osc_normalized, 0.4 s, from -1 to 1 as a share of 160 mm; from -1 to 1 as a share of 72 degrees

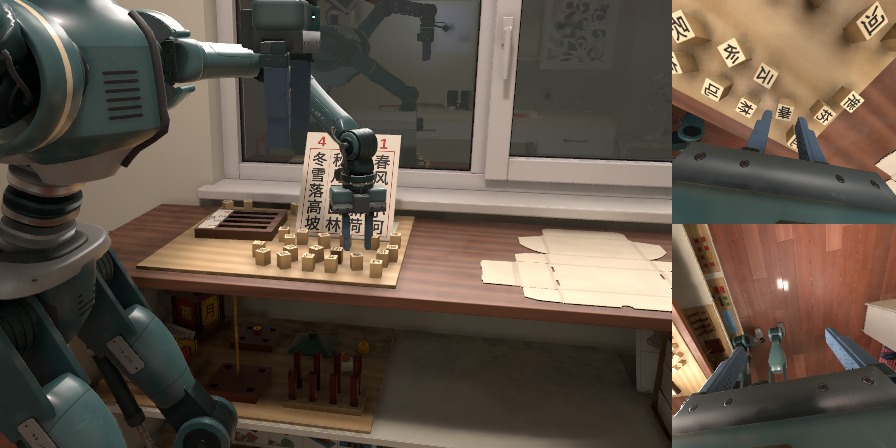R 401 -262 391, 0 0 -100, 0 -100 0, 110. L 421 345 66, 0 -1 -100, 96 28 0, 33. Base. Camera 523 -895 478, -11 95 -28, 99 12 0

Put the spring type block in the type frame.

[0.000, 0.000, 0.000, 0.000, 0.000, 0.000, -1.00, -0.003, 0.020, -0.102, 0.000, 0.000, -0.007, 0.39, 0.000, 0.000, 0.000]
